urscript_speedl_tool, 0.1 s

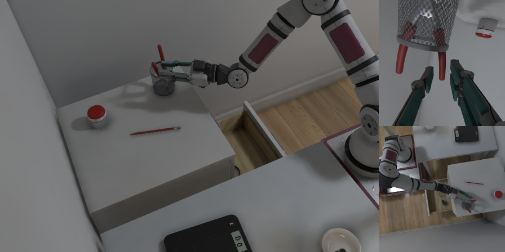R -155 1026 1091, -99 -3 16, -17 21 -96, 29. Camera 1902, -6 77 63, 100 7 0

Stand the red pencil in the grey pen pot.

speedl(in_tool([-0.030, 0.005, -0.162, -0.03, 0.18, 0.01]), a=5)
rq_move(193)
